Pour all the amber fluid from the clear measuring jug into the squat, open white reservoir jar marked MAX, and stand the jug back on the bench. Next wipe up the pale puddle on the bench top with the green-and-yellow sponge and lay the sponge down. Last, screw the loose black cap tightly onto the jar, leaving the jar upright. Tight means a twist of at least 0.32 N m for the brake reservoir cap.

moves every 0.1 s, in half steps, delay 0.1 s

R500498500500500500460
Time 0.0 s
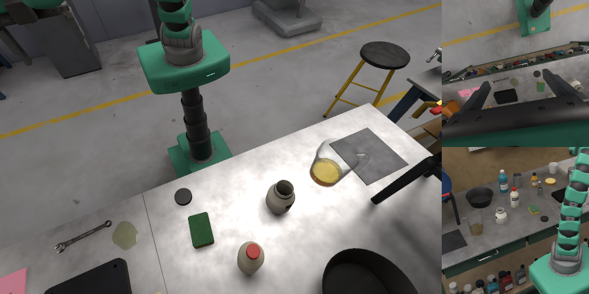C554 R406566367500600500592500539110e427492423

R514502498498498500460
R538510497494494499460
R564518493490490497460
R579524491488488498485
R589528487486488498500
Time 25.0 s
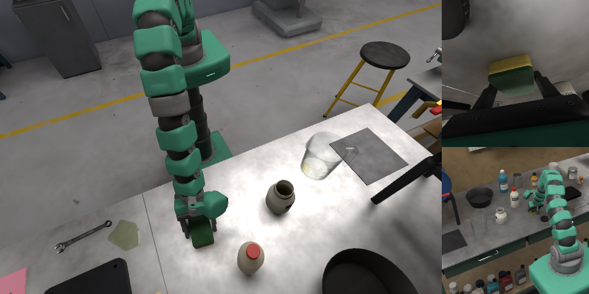C554 R477676297511585449598500521053e463568363

hold
hold
hold
hold
hold
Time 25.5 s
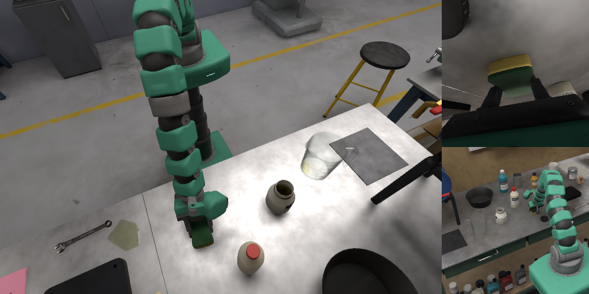C554 R477676297511585449598500521052e463568362

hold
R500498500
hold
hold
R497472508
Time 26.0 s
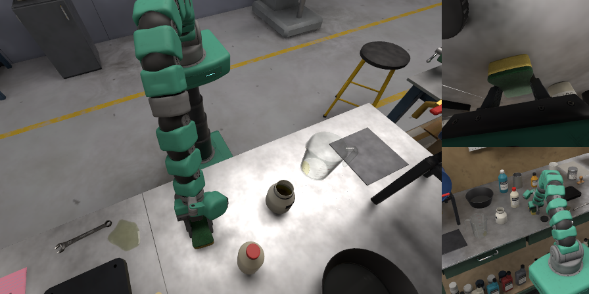C554 R477676297511585449598500521052e463568362

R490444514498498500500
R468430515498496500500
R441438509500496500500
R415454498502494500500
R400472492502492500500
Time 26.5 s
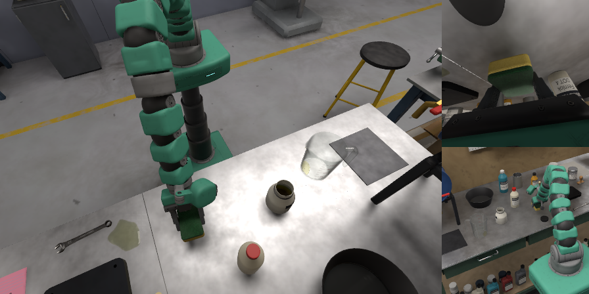C554 R466662300513585448597501525063e452556368

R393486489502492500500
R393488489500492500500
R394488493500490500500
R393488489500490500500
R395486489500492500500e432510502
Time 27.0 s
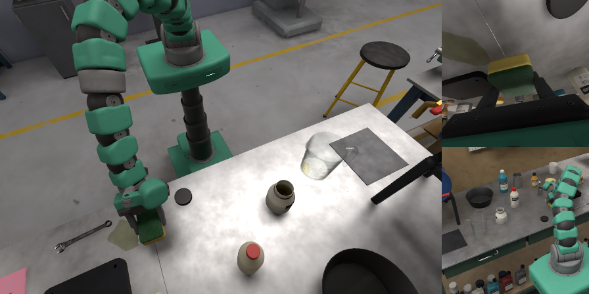C554 R440660297517585450594500533065e430558371

R402492490500494502500
R416506492498494502500
R439526495500494500500
R463536495
R486536500
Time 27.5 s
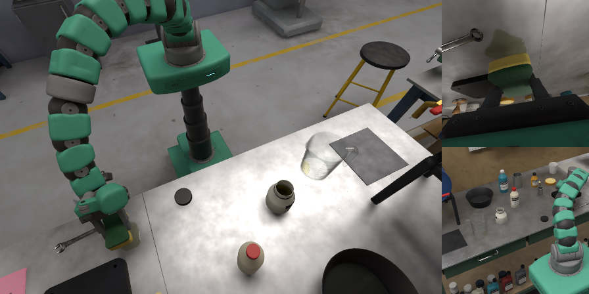C554 R417664295521585452592499539052e415567371

R498520500
hold
hold
R500498502
R500502502
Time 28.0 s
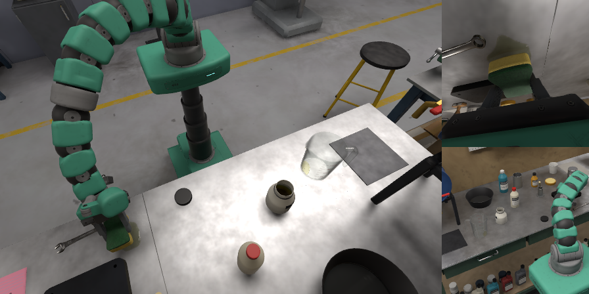C554 R417667295520585452592500538052e416569370

R498518502
R496534503
R497542507
R501538510
R514522514
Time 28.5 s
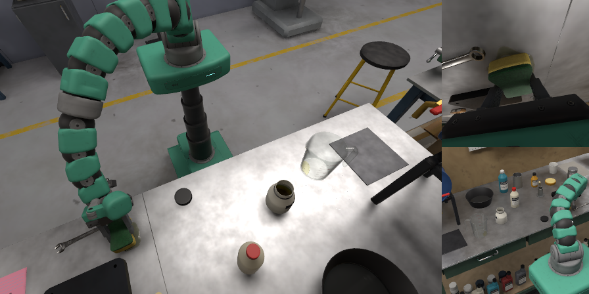C554 R416675296520585452592500538052e416576369

R531506518
R535498521
R529498518
R507500517500500500500
R480498517
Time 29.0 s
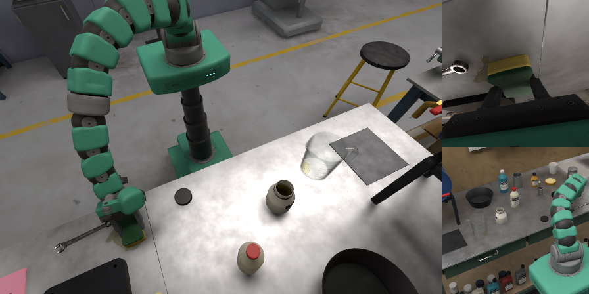C554 R423677301519585451592501538052e417574372

R464498515
R464498513
R467498511
R475498508
R486500504
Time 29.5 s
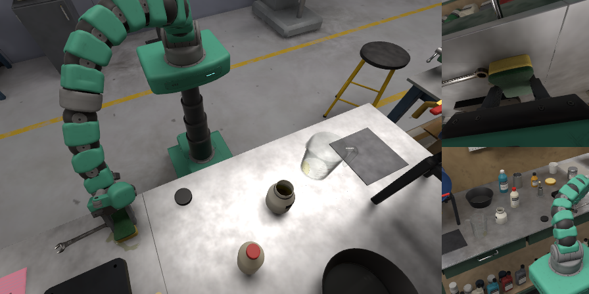C554 R415676304520585451592500538052e412574375

R496500499
R507498477
R512498456
R505500453
R490496459
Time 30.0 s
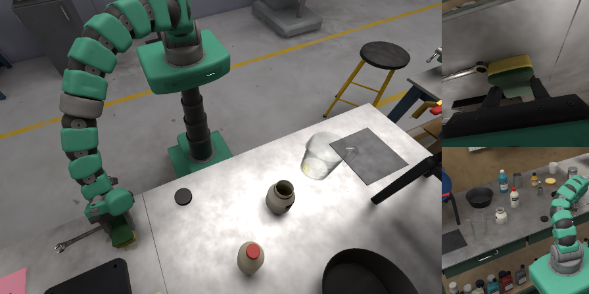C554 R415677298520585452592500539052e415576372

R476498471
R469496478
R469496484
R476498487
R489500494
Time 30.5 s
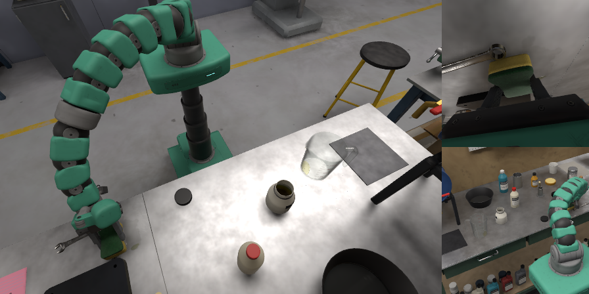C554 R408677291520585452592500538052e416583366

R500498498
R521496503
R544496508
R550498513
R538498515
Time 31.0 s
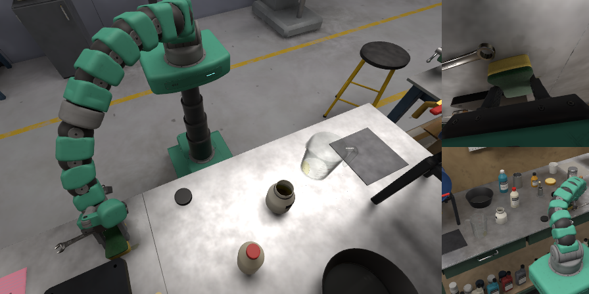C554 R414677292520585451592501538052e418581366

R536498511
R537496505
R537498489
R536498481
R522500485
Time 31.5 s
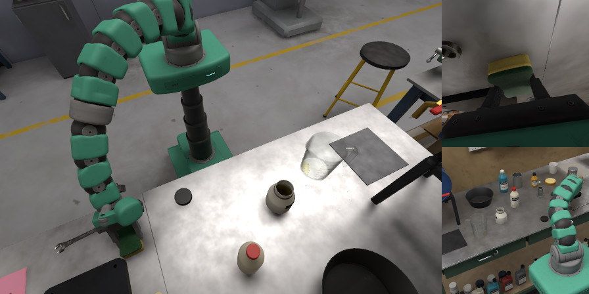C554 R425677291519585452592501538052e424578365

R506498499
R498498516
R496498531
R494498539
R493496537
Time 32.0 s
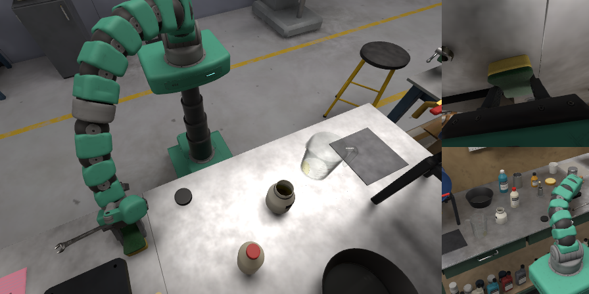C554 R425677296519585451592501538052e421576369

R498484529
R511472521
R534468509
R559470500
R582482496
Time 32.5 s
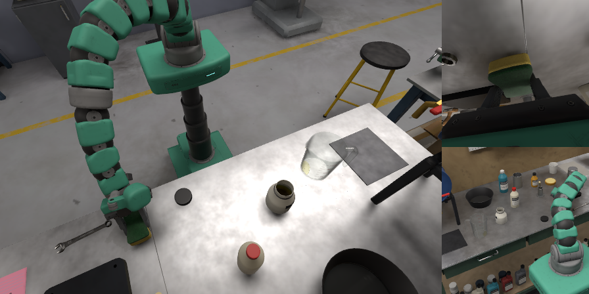C554 R430672300519585451593501538052e420570372

R590494495
R582506496
R565514501
R539522502
R516526500
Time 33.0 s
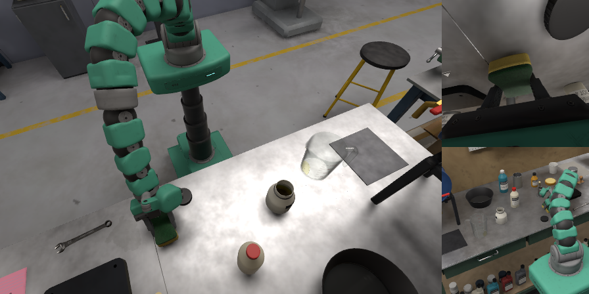C554 R451674299519585452592501538052e435569368

R500516500
R500502502
hold
hold
R500496500500500500538
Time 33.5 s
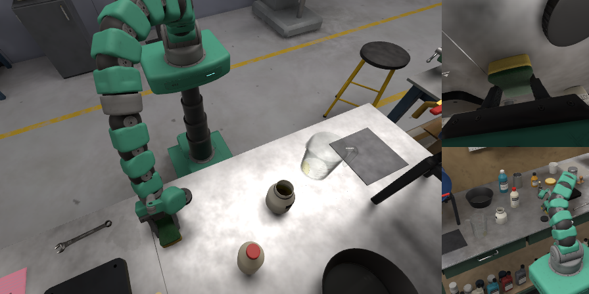C554 R451676299520585451592501538052e435571368

hold
hold
hold
R500494502
R500472502
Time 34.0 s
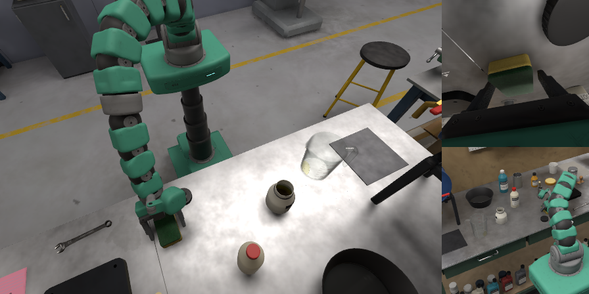C554 R451676299520585452592500538090e435571368

R503448508500496502500
R512442527503482510500
R521452549507468519500
R530470564510456527500
R530486570513448531493
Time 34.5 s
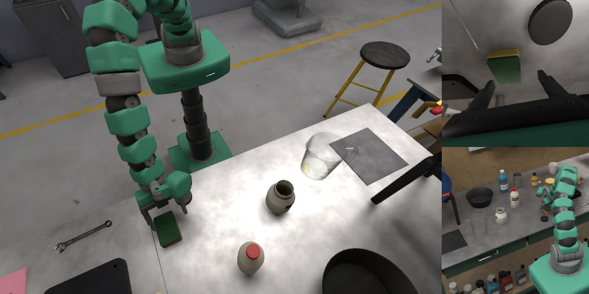C554 R456664308518589458581510557090e440555370

R520494558513446531500
R513496547514444528500
R502494530516442526500
R496492515516442524500
R494492513517444522500
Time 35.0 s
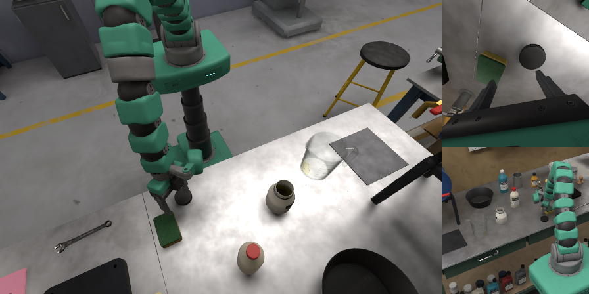C554 R459663319511597477537517591083e449550370

R497490519517442520500
R504492530519442517500
R509494535518444516500e537496493
R509502533516450514500
R506512529514460510500
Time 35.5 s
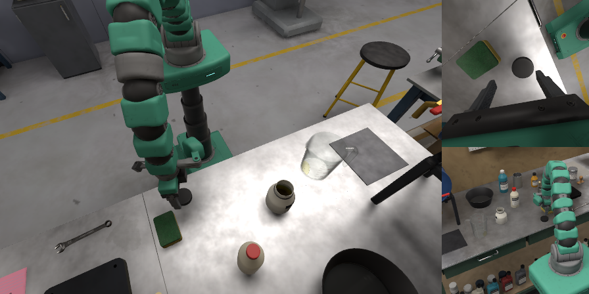C554 R460662326503600496485504599083e457549367

R505524518509476507500
R503532508505490503500
R500522502
hold
hold
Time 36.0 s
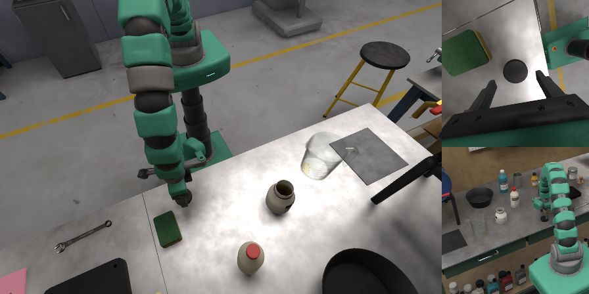C554 R461668328500600501473499596083e459553365

hold
R498514500
R496530501498500498500
R496536501
R498530502
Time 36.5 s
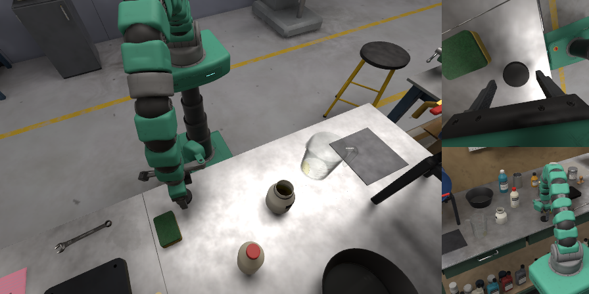C554 R460673328501600500474500596083e458557363

R500526502
R500520502
hold
hold
R498496500500500500460
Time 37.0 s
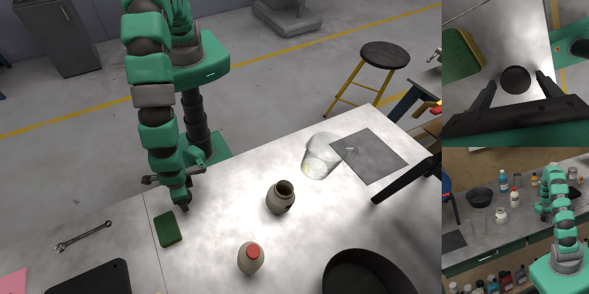C554 R460678328500600500474500596083e458561362

R498498500500500500460
R500498500500500500460
R500498502500500500460
R500498502500500500490
R500496502498500500490
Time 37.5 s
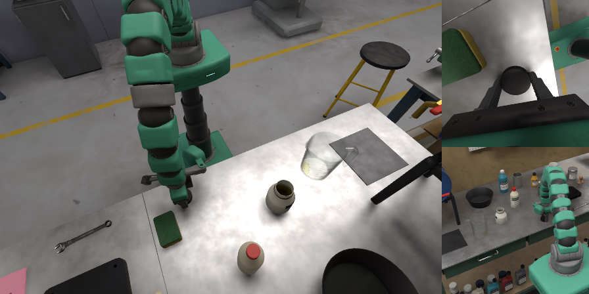C554 R460678328500600500474500596058e458561362

R500496500498500500490
hold
hold
hold
hold
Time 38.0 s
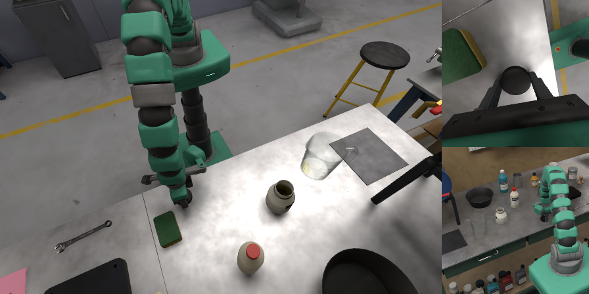C554 R460678328500600499474501596058e458561362

hold
R502472502502500500500
R508444501502496502500
R530432500502484502500
R555436500502472500500
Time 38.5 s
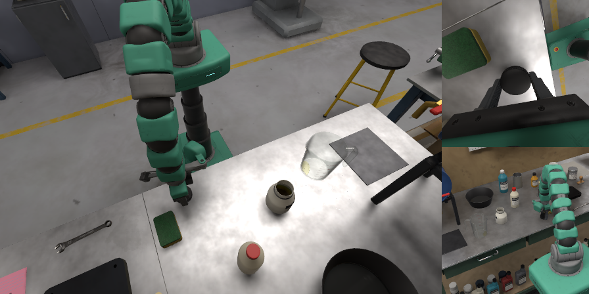C554 R462670328500600500471500596058e459556364

R578446497500462500500
R591458497500454500500
R599464498502452500500
R596462496502452500500
R596458494500452500500
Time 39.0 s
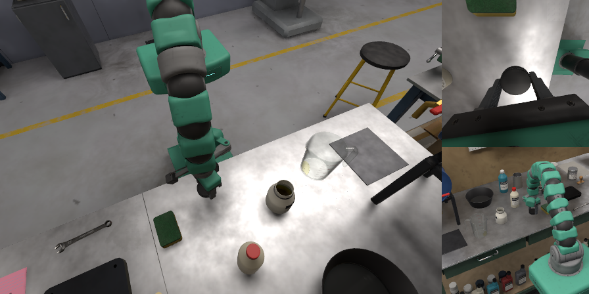C554 R484658326499600501436499577058e474548367

R596460496500452498500
R594458496500452498500
R594458494500452500500
R596460494498452500500
R598464496498452498500
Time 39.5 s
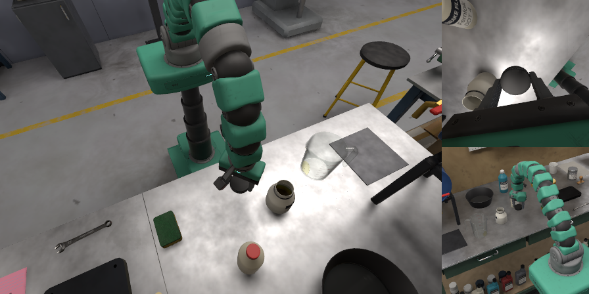C554 R513646324499600501407499537058e496545370

R598468496500452498500
R596474496500452498500
R588480495498456498500
R574484497498462498500
R550500499500474500500
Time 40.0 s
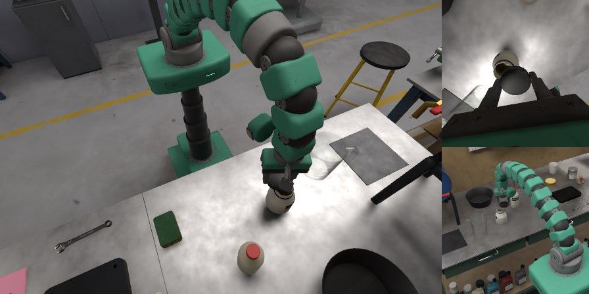C554 R538640323499600500400499495058e512548372

R530516498500486498500
R512516500500494498500
hold
R498496502
hold
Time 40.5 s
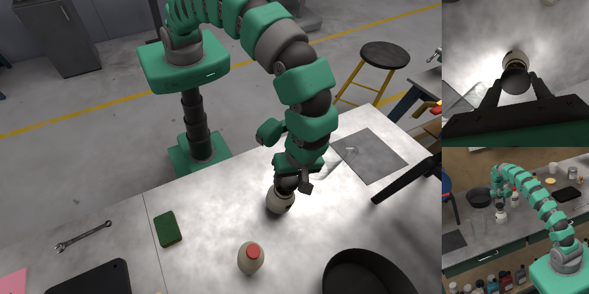C554 R542642322500600500401500488058e515551371

R498498502498500500500
R498502502494500499500
R498504502489500495500
R498506500484500490500
R494508503482500488500
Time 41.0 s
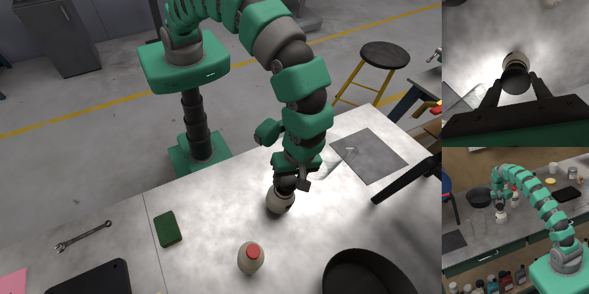C554 R541644322502600494401502488058e514550373

R494506503480500489500
R497506505482500490500
R497504505487500494500
R498500500489500495500
R498508502
